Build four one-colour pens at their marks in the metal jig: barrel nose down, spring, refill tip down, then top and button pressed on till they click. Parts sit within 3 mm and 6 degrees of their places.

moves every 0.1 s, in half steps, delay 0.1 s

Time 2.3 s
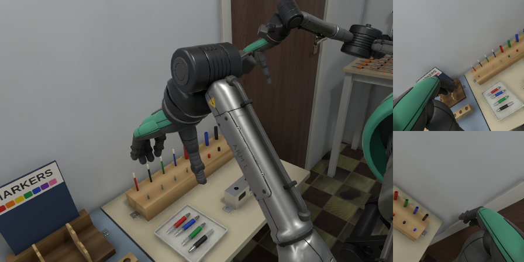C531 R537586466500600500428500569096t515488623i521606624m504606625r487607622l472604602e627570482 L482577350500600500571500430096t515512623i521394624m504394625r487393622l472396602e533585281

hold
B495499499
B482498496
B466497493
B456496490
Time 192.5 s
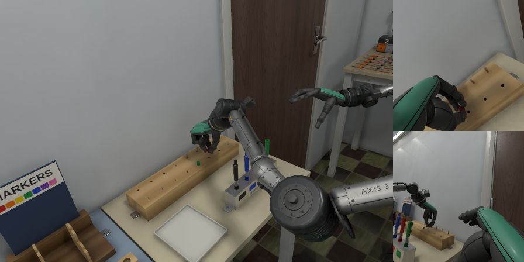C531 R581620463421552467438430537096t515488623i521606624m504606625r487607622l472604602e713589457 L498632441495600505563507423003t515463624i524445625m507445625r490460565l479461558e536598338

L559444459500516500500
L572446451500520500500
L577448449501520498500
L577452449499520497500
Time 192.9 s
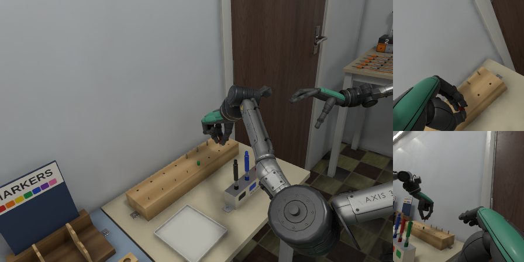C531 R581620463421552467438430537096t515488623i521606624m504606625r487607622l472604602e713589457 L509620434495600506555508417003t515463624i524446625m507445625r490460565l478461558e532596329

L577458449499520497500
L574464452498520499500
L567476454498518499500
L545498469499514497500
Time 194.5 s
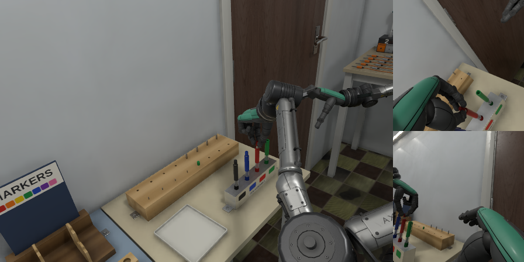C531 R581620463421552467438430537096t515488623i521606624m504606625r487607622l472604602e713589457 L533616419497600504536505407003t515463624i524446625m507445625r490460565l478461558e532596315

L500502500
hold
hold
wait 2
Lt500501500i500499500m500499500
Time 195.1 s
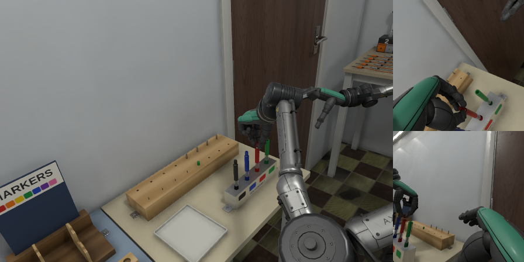C531 R581620463421552467438430537096t515488623i521606624m504606625r487607622l472604602e713589457 L533616419497600504536505407003t515463624i524446625m507445625r490460565l478461558e532596314

Lt500502500i500498500m500498500
Lt500503500i500497500m500497500
L500498500t500503500i500497500m500497500
Lt500504500i500494500m500494500r500500501l500500501
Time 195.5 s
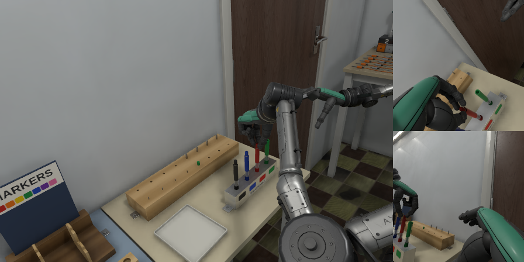C531 R581620463421552467438430537096t515488623i521606624m504606625r487607622l472604602e713589457 L533616419497600504536505407008t515466624i524443625m507442625r490460565l478461558e532596314

L500494500i500494500
L501476498
L498460499m500499501l501500501
L488462504500496500500
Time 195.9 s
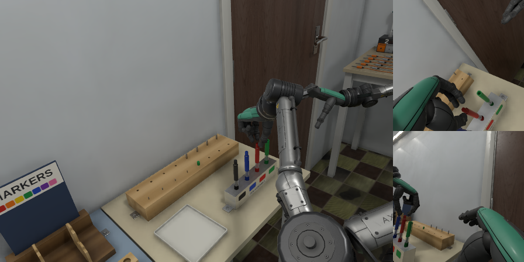C531 R581620463421552467438430537096t515488623i521606624m504606625r487607622l472604602e713589457 L532612419497600505536505407017t515469624i524437625m507437625r490460566l478461559e532595315

L473476510500492500500t500501500
L447502517500486500500e497492514
L426524525502482501500
L417540526502480501500
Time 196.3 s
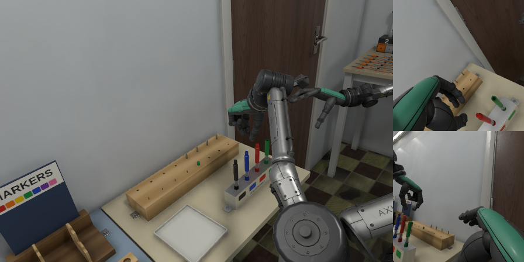C531 R582620463421552467438430537096t515488623i521606624m504606625r487607622l472604602e713589457 L524610422497600504543505410017t515469624i524437625m507437626r490460566l479461559e531593318

L414548527502478501500
L414550527502476501500
L416550528502478501500
L418552528502478501500
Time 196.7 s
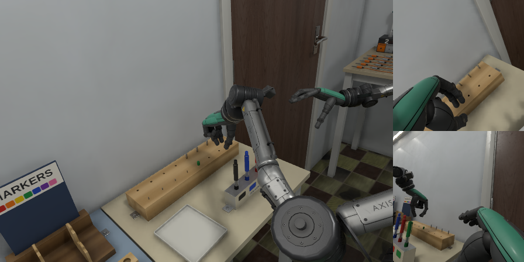C531 R581620463421552467438430537096t515488623i521606624m504606625r487607622l472604602e713589457 L506620428497600505557506418017t515470624i524437625m507437626r490460566l479461559e532595323

L421554525501478503500
L433558521501482503500
L450560514501488503500
L474550508501492503500
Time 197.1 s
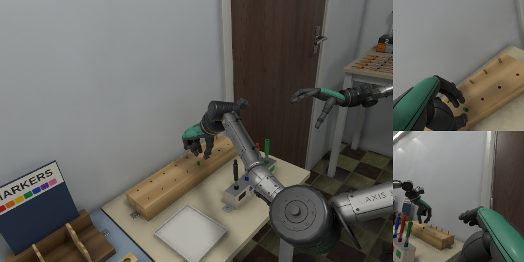C531 R581620463421552467438430537096t515488623i521606624m504606625r487607622l472604602e713589457 L490632433496600504568506427017t515470624i524437625m507437626r490460566l479461559e534597331

L493536502
L500520500502500501500
hold
hold
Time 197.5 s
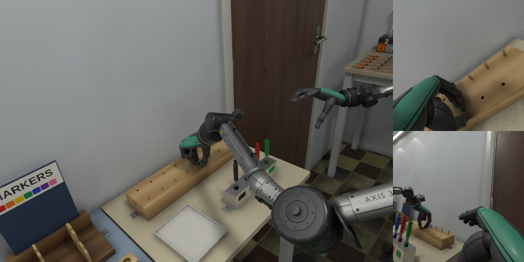C531 R582620463421552467438430537096t515488623i521606624m504606625r487607622l472604602e713589457 L488638433495600505569507428018t515470624i524437625m507437626r490460566l479461559e535599333

Lt500498501i500502501m500503500
Lt500496501i500504501m500506500
Lt500496500i500505500
Lt500494500i500507500m500506500
Lt500494500i500507500m500506500
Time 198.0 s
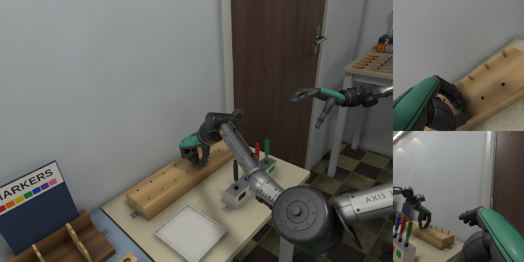C531 R582620463421552467438430537096t515488623i521606624m504606625r487607622l472604602e713589457 L488638433495600505569507428010t515467625i524441626m507443626r490460566l479461559e535599333

Li500506500m500506500
L500500500t500494499i499505499
L500498500t500497499i499502499m500501499
L500494500r500500499l500500499
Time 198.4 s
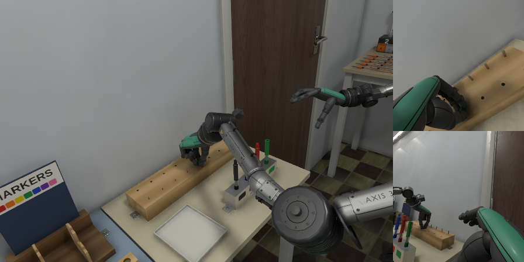C531 R582620463421552467438430537096t515488623i521606624m504606625r487607622l472604602e713589457 L488638433495600505569507428001t515463625i524446626m507448626r490460566l479461559e535599333

L500486500
L500482500
L500480500
L503476499
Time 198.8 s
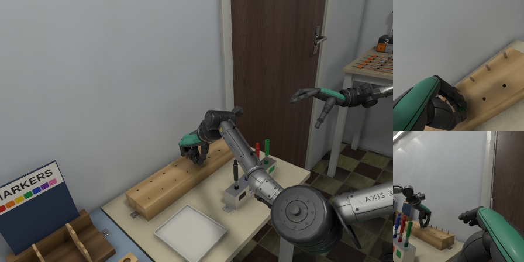C531 R581620463421552467438430537096t515488623i521606624m504606625r487607622l472604602e713589457 L488636433495600505569507428002t514463625i524446626m507447626r490460565l479461558e535599333

L511466498500502500500e491486495
L524458498500504500500e489486490
L549450494500510500500
L575450490500516500500
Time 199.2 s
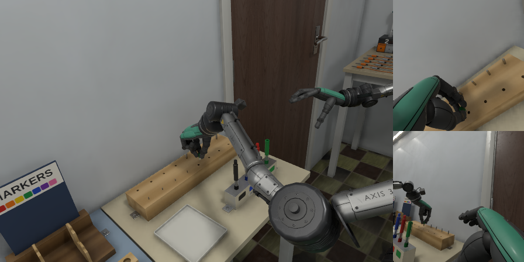C531 R581620463421552467438430537096t515488623i521606624m504606625r487607622l472604602e713589457 L492628433495600506568508427002t514463625i524446626m507447626r490460565l479461558e533596330

L589452489500520500500
L593458488500520500500
L595462489498520499500
L595464489498520499500
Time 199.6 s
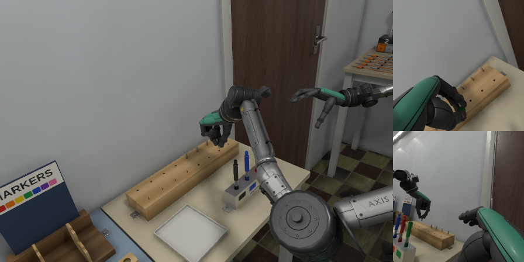C531 R582620463421552467438430537096t515488623i521606624m504606625r487607622l472604602e713589457 L508619431495600507558508419002t514463625i524446626m507447626r490460565l479461558e532596326

L595464489498522499500
L595464489500522500500
L593472490500520500500
L584484491499518497500
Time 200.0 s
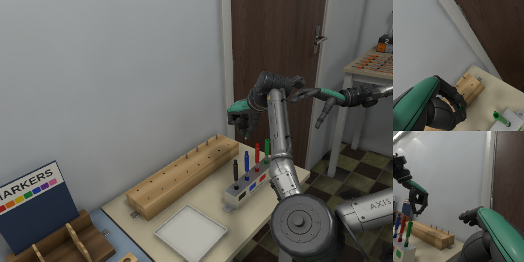C531 R581620463421552467438430537096t515488623i521606624m504606625r487607622l472604602e713589457 L531611429495600507543509410002t514463625i524446626m507447626r490460565l479461558e532596325

L558504493499512497500
L529518495498506499500e501502492
L509516499
L502504501
